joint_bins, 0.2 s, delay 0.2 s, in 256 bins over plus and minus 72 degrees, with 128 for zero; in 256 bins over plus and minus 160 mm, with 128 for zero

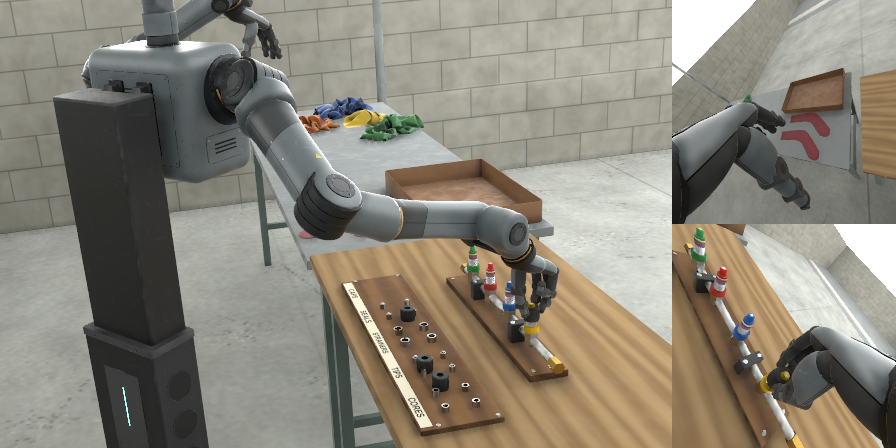R joints -30 52 13 93 58 -39 -4, 360 -622 105, -2 -1 -100, 98 -21 -2, 22, tips 16 27 123, 25 66 124, 6 65 125, -13 40 60. L joints 48 66 -19 123 63 -98 51, 561 230 530, 0 0 -100, -100 0 0, 96, tips 17 13 122, 29 -106 123, 6 -107 125, -18 -107 121. Torso joints 875. Base. Camera -1035 -1279 841, 73 59 -34, 61 -79 -7

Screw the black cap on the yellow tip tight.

140 110 131 127 90 106 167 20 128 128 128 128 128 128 128 128 128 128 129 127 128 128 128 128 128 128 128 255 128 128 128 128 128 128 128 128 128 128 128 128 128 128 128 128
